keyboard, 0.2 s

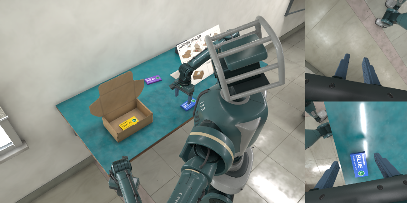R 178 1016 1022, 1 100 0, -71 1 70, 82. L -108 999 438, 1 100 -1, 98 -1 -22, 30. Base. Camera 1128, 0 71 70, 100 0 0

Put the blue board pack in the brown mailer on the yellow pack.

R> d33 f17 w27 e2
